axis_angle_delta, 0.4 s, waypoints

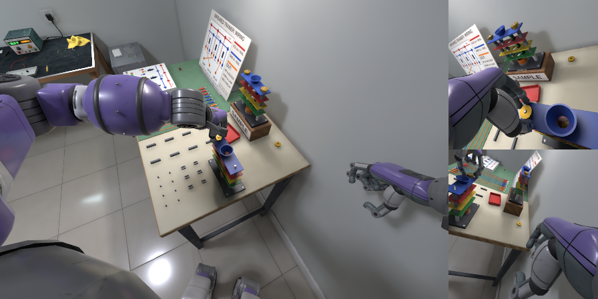R 327 -247 202, -7 16 -98, 91 42 0, 30, tips 16 16 107, 16 78 108, 6 44 74, -10 40 66. L 436 138 167, 0 0 -100, -99 14 0, 28, tips 15 -26 124, 24 -69 126, 7 -69 125, -10 -40 65. Base. Camera 92 20 606, 56 16 -82, 27 -96 0

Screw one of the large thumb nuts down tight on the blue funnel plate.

right position: 0.0 0.0 0.0; gripper: 3.0; thumb: -0.1 0.0 0.0; index: 0.0 0.0 0.0; middle: 0.0 0.0 0.0; ring: 0.0 0.0 0.0
left position: 0.0 0.0 0.0; rotation: 0.01 -0.01 1.00 32.8; gripper: 2.8; thumb: 0.0 0.0 0.0; middle: 0.0 0.1 0.0; ring: 0.0 0.0 0.0
base: 0.0 0.0 0.0
